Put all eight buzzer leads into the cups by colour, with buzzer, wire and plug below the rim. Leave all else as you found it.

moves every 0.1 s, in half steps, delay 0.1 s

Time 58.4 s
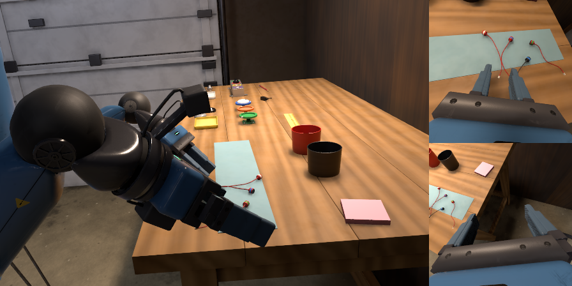C519 R505558348567564538549500413094e404570335 L492589442569568476467500405022e376571444

L504516499
L502506500
L500502500
L500502500500502500500
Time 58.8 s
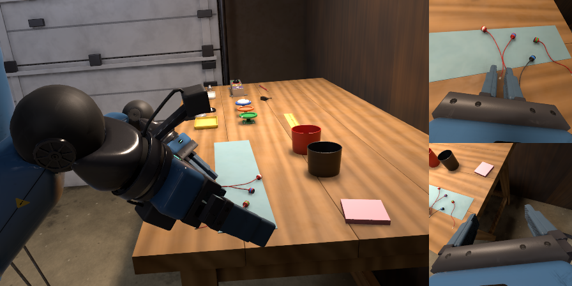C519 R505558348567564538549500413094e404570335 L493592442570568476467500405018e376571444

L500502500500502500482
L500502500500500500500
hold
hold
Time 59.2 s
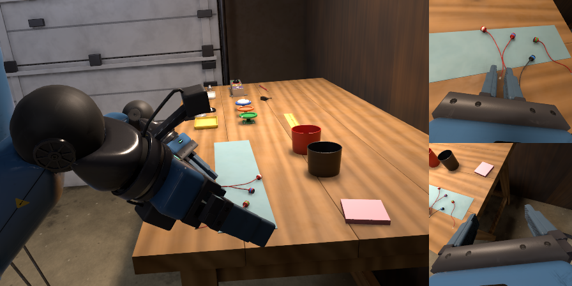C519 R505558348567564538549500413094e404570335 L493592442570567476467500406008e376571444

hold
hold
hold
hold
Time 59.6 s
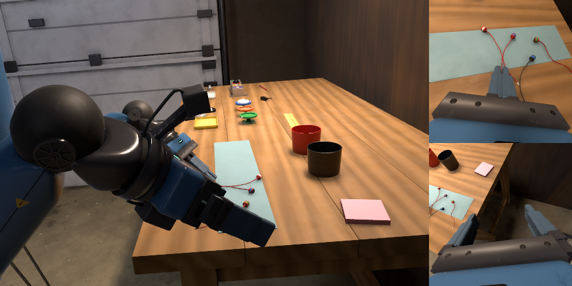C519 R505558348567564538549500413094e404570335 L493592442570567476467500406003e375571444

L512488500
L530474504498500498500
L553456508498498498500
L573444512498496498500
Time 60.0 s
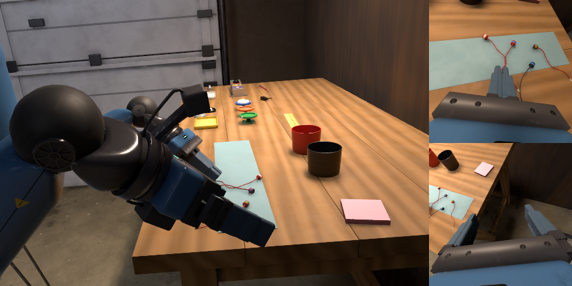C519 R505558348567564538549500413094e404570335 L500586443571567475468500405003e383571445

L581436514
L579434513501498496500
L565432513501498496500
L545426509498498498500
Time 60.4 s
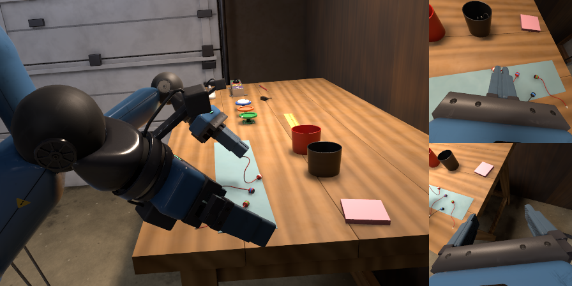C519 R505558348567564538549500413094e404570335 L516572445572565477469500405003e402568448

L525422507498498498500
L513418507499498496500
L513420515499498496500
L520424524498496498500
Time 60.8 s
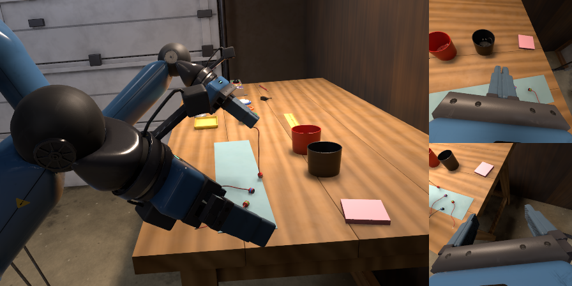C519 R505558348567564538549500413094e404570335 L521555448574563477471500404003e413564450

L530436534500494498500
L540448545500492498500
L549464554498490498500
L555476564499488496500
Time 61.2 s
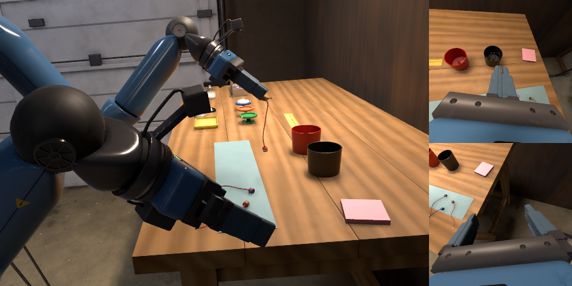C519 R505558348567564538549500413094e404570335 L530543457576562481476499403003e425558455

L560488571501488496500
L563496573501488496500
L564500571501488496500
L562500571501488496500
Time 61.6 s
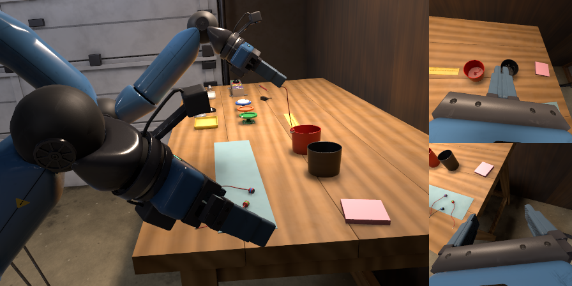C519 R505558348567564538549500413094e404570335 L544542473579560488485500401003e433551461

L555500564501490496500
L546500556501492496500
L538500544500494498500
L528500534
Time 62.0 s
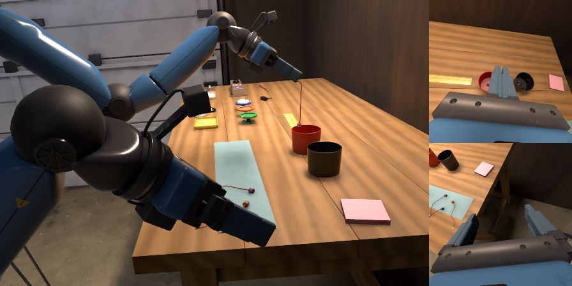C519 R505558348567564538549500413094e404570335 L555542485581558492491500400003e440544466

L518498522500498498500
L512498512
L505500505500498500500
hold
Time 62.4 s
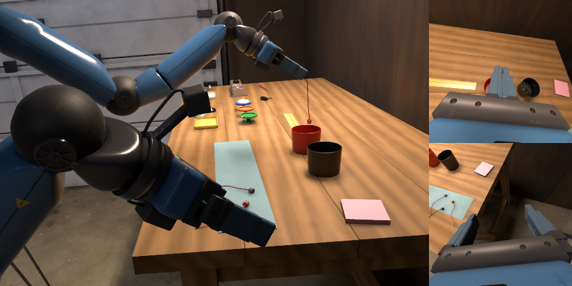C519 R505558348567564538549500413094e404570335 L558542488581558493492500400003e442541468

hold
hold
hold
hold
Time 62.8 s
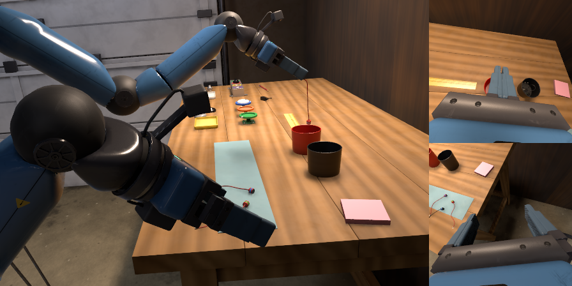C519 R505558348567564538549500413094e404570335 L558542488581558493492500400003e442541468

L494528501501500506500
L489560504502500513500
L491588502500500518500
L498602502502500523500
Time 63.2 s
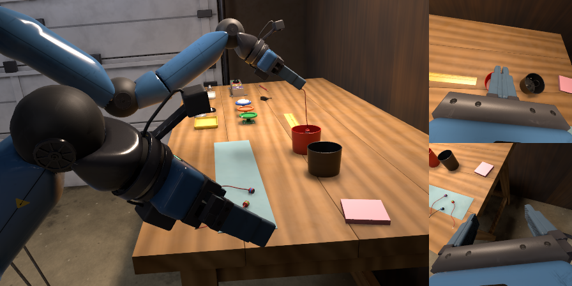C519 R505558348567564538549500413094e404570335 L556553489576565494492500400003e441543467

L513604498503500525500
L525600495503500527500
L525592495501500525500
L519582496502500521500
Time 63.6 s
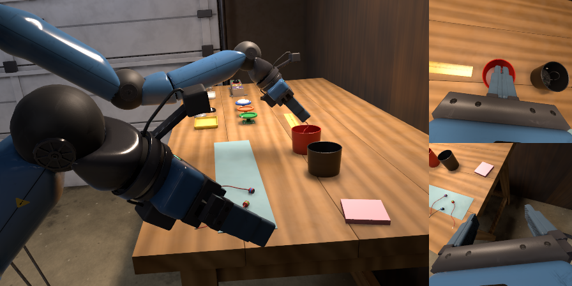C519 R505558348567564538549500413094e404570335 L560576488562578495492500400003e448535467

L511562498501498515500
L504538499500498508510
L500516500
hold
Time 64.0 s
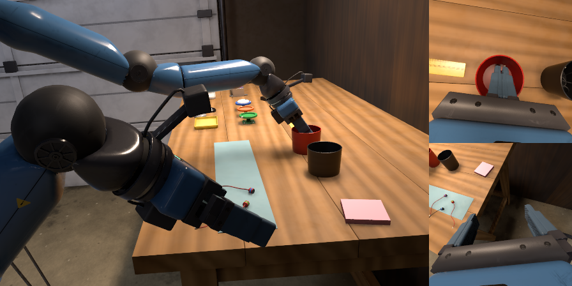C519 R505558348567564538549500413094e404570335 L562586487556583495492500400011e453527467

hold
hold
L500500500
hold
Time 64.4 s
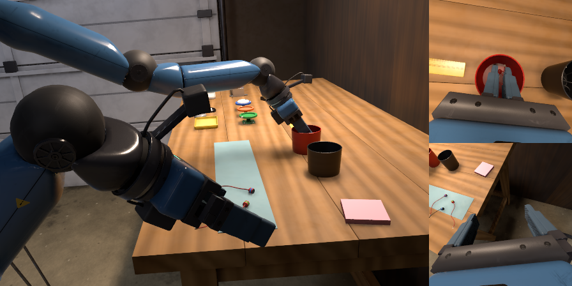C519 R505558348567564538549500413094e404570335 L562586487556583496492500400013e453527467

hold
hold
hold
hold
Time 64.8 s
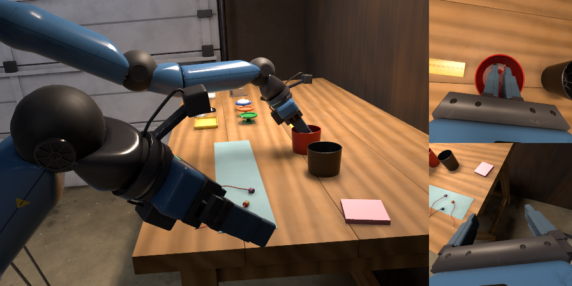C519 R505558348567564538549500413094e404570335 L562586487556583496492500400013e453527467

L492474498505506493500
L484448497509512485500
L478440496509514483500
L478438496510514482500
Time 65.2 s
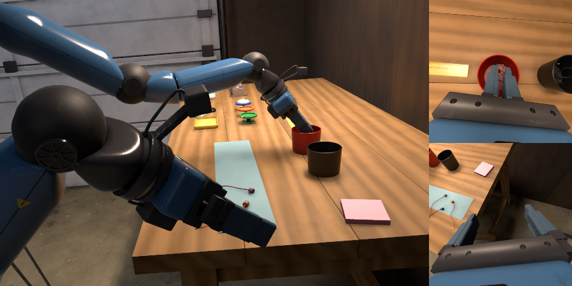C519 R505558348567564538549500413094e404570335 L559577487562578496486506401013e446537466

L473446491518520483503
L463470479539542489500
L455492469560564495504
L452500466570572497500
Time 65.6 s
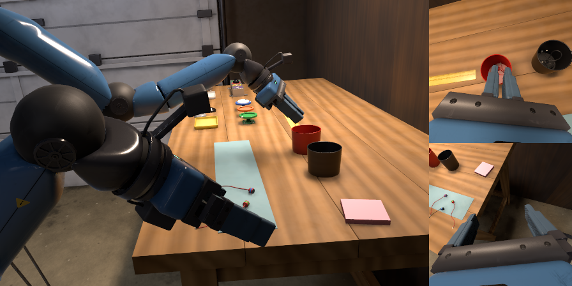C519 R505558348567564538549500413094e404570335 L551570483568573496459534416017e437547463

L450500466572574498500
L448500465571574500500
L448500465571574500504
L450502466571574500500
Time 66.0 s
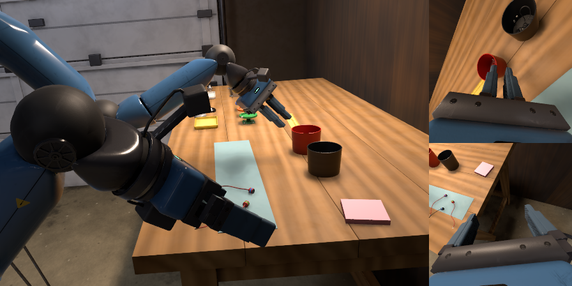C519 R505558348567564538549500413094e404570335 L540569476568573499428566478021e428555458

L450502466571574500500
L450500466571574502500
L448500465571572502503
L448500465571572502500
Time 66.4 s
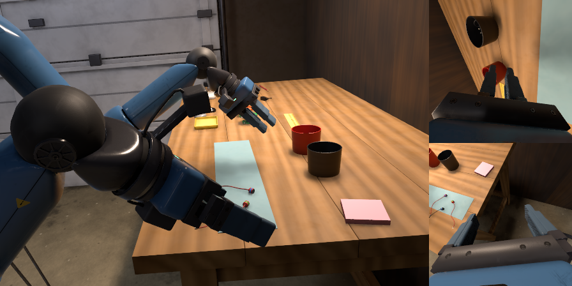C519 R505558348567564538549500413094e404570335 L529569468568573501438557553024e418562453

L450500466571572502500
L452500466571574502500
L450500466573572504503
L450500466573572504500
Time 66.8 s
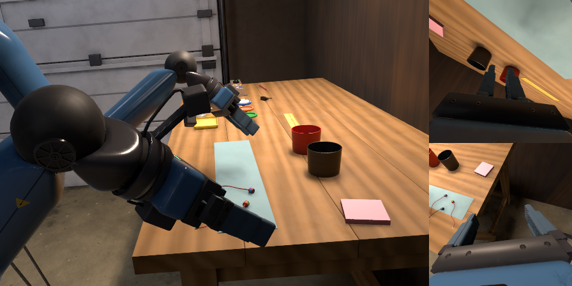C519 R505558348567564538549500413094e404570335 L517569461568573503481513597027e408566449

L450498466571572504500
L449500468570572506500
L449500468572572506504
L450500466572572506500
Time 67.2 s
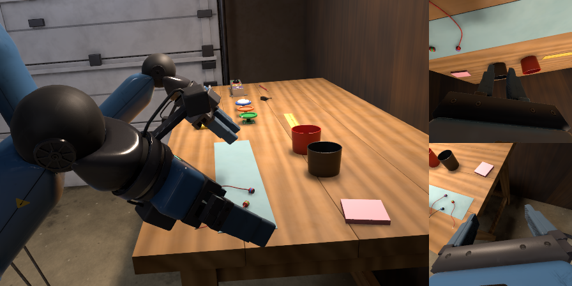C519 R505558348567564538549500413094e404570335 L506569454569573505535460585031e398569446

L450498466572572506500
L449498468572572506500
L449500468572572508503
L450500466572572508500
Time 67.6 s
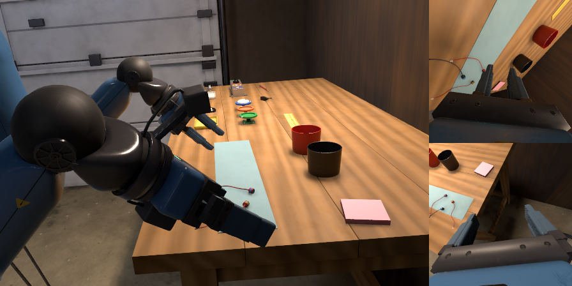C519 R505558348567564538549500413094e404570335 L494569446569572508569432523034e387571444

L452498466572572508500
L452498466572572508500
L449500468572570508504
L449500468571570510500
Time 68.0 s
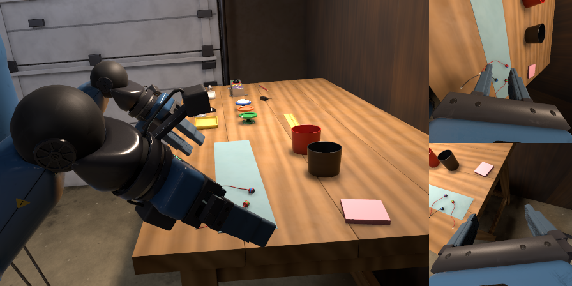C519 R505558348567564538549500413094e404570335 L483568439570571510564444448038e377571445

L450498466571570510500
L451498468569568509500
L459500472561560510500
L471500480544544506500
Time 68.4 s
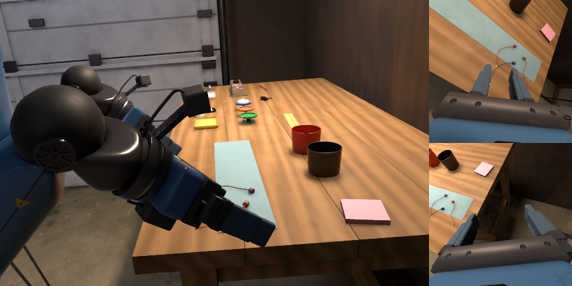C519 R505558348567564538549500413094e404570335 L472568432570571512528488405038e369571448

L482506488526528503503
L491526494512512502500
L498542498
L500550500
